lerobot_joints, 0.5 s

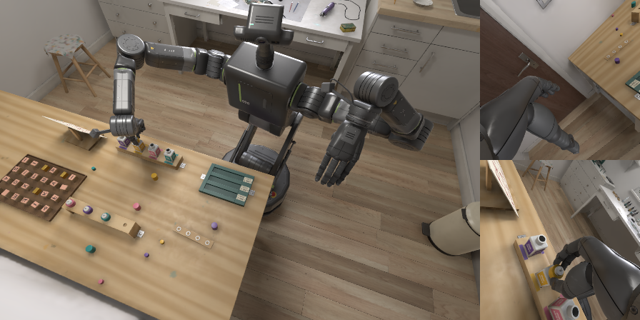R joints 126 44 -126 91 103 -111 170, 462 -362 97, 0 0 -100, -67 -74 0, 20, tips 15 28 124, 23 64 125, 6 62 125, -10 43 56, -22 41 50. L joints 156 79 -93 118 102 -103 40, 349 352 335, 0 0 -100, -100 0 0, 96, tips 15 12 123, 21 -106 124, 4 -106 125, -13 -107 122, -28 -104 102. Torso joints 190. Base. Camera 793 308 901, -48 -25 -84, -50 87 2
{"right_j1.pos": 126.3, "right_j2.pos": 44.5, "right_j3.pos": -125.5, "right_j4.pos": 91.3, "right_j5.pos": 102.9, "right_j6.pos": -111.4, "right_j7.pos": 169.7, "right_grip.pos": 20, "right_thumb_x.pos": 15.1, "right_thumb_y.pos": 28.5, "right_thumb_z.pos": 123.9, "right_index_x.pos": 23.5, "right_index_y.pos": 63.9, "right_index_z.pos": 125.0, "right_middle_x.pos": 5.6, "right_middle_y.pos": 62.3, "right_middle_z.pos": 124.9, "right_ring_x.pos": -10.0, "right_ring_y.pos": 43.2, "right_ring_z.pos": 56.1, "right_little_x.pos": -22.1, "right_little_y.pos": 41.5, "right_little_z.pos": 50.5, "left_j1.pos": 156.3, "left_j2.pos": 79.0, "left_j3.pos": -92.9, "left_j4.pos": 118.1, "left_j5.pos": 101.7, "left_j6.pos": -103.2, "left_j7.pos": 40.3, "left_grip.pos": 100, "left_thumb_x.pos": 15.1, "left_thumb_y.pos": 12.0, "left_thumb_z.pos": 123.1, "left_index_x.pos": 21.1, "left_index_y.pos": -105.7, "left_index_z.pos": 124.2, "left_middle_x.pos": 4.0, "left_middle_y.pos": -106.2, "left_middle_z.pos": 125.3, "left_ring_x.pos": -12.5, "left_ring_y.pos": -106.9, "left_ring_z.pos": 121.5, "left_little_x.pos": -28.1, "left_little_y.pos": -104.4, "left_little_z.pos": 102.2, "t1.pos": 189.5, "forward.pos": 0.0, "left.pos": 0.0, "turn_left.pos": 0.0}

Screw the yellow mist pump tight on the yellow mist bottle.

{"right_j1.pos": 127.4, "right_j2.pos": 45.7, "right_j3.pos": -125.4, "right_j4.pos": 96.3, "right_j5.pos": 97.1, "right_j6.pos": -110.0, "right_j7.pos": 161.7, "right_grip.pos": 24, "right_thumb_x.pos": 15.1, "right_thumb_y.pos": 26.4, "right_thumb_z.pos": 124.1, "right_index_x.pos": 23.5, "right_index_y.pos": 65.2, "right_index_z.pos": 125.1, "right_middle_x.pos": 5.6, "right_middle_y.pos": 63.3, "right_middle_z.pos": 125.0, "right_ring_x.pos": -10.2, "right_ring_y.pos": 42.6, "right_ring_z.pos": 55.7, "right_little_x.pos": -21.5, "right_little_y.pos": 41.5, "right_little_z.pos": 50.9, "left_j1.pos": 156.3, "left_j2.pos": 79.0, "left_j3.pos": -92.9, "left_j4.pos": 118.1, "left_j5.pos": 101.7, "left_j6.pos": -103.2, "left_j7.pos": 40.3, "left_grip.pos": 100, "left_thumb_x.pos": 15.1, "left_thumb_y.pos": 12.0, "left_thumb_z.pos": 123.1, "left_index_x.pos": 21.1, "left_index_y.pos": -105.7, "left_index_z.pos": 124.2, "left_middle_x.pos": 4.0, "left_middle_y.pos": -106.2, "left_middle_z.pos": 125.3, "left_ring_x.pos": -12.5, "left_ring_y.pos": -106.9, "left_ring_z.pos": 121.5, "left_little_x.pos": -28.1, "left_little_y.pos": -104.4, "left_little_z.pos": 102.2, "t1.pos": 189.5, "forward.pos": 0.0, "left.pos": -0.1, "turn_left.pos": 0.0}
